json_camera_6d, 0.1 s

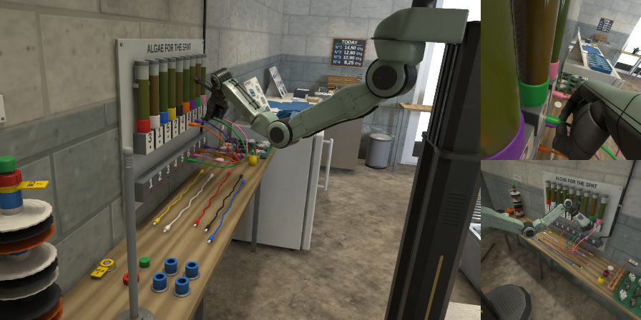R -143 -172 1693, -41 82 40, 33 -28 90, 0, tips 21 45 128, 25 65 131, 8 53 77, -14 50 68. Camera 1400, 5 -95 -31
{"arm": {"position": [-0.143, -0.172, 1.693], "rotation": [-0.852, -0.501, 0.155, 0.327, -0.277, 0.904], "gripper": 0.000, "thumb": [0.021, 0.045, 0.128], "index": [0.025, 0.065, 0.131], "middle": [0.008, 0.053, 0.077], "ring": [-0.014, 0.050, 0.068]}}

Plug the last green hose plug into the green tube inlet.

{"arm": {"position": [-0.151, -0.173, 1.691], "rotation": [-0.844, -0.513, 0.156, 0.336, -0.278, 0.900], "gripper": 0.000, "thumb": [0.025, 0.063, 0.118], "index": [0.029, 0.048, 0.120], "middle": [0.008, 0.055, 0.076], "ring": [-0.014, 0.052, 0.067]}}
